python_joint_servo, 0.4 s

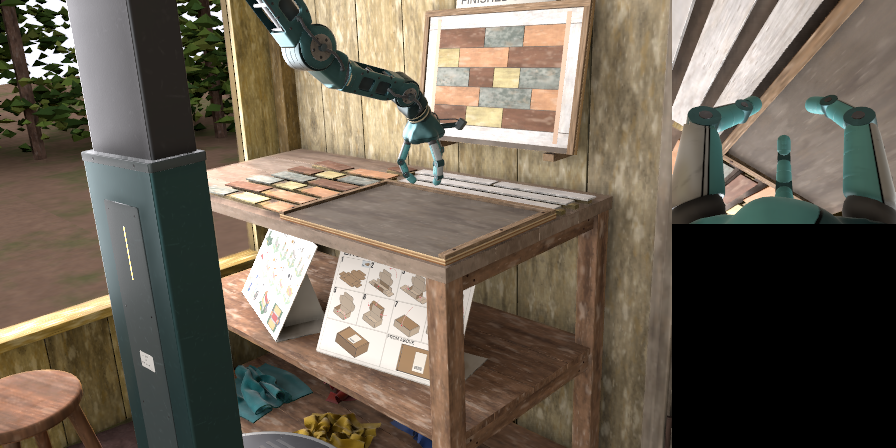R joints 11 28 44 23 -29 148, 599 -75 61, 11 -1 -99, -99 -10 -11, 59, tips 0 -39 153, 32 19 152, -33 19 152. Torso joints 845. Base. Camera -708 -1062 452, 67 68 -29, 69 -72 -8
arm.servo_j([0.185, 0.493, 0.771, 0.394, -0.510, 2.580])
arm.gripper.move(0.059)
arm.move_thumb(0.000, -0.039, 0.153)
arm.move_index(0.032, 0.019, 0.152)
arm.move_middle(-0.033, 0.019, 0.152)
torso.move(0.845)
base.move(0.000, 0.000, 0.000)

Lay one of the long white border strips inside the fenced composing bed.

arm.servo_j([0.271, 0.489, 0.724, 0.316, -0.391, 2.707])
arm.gripper.move(0.060)
arm.move_index(0.033, 0.019, 0.152)
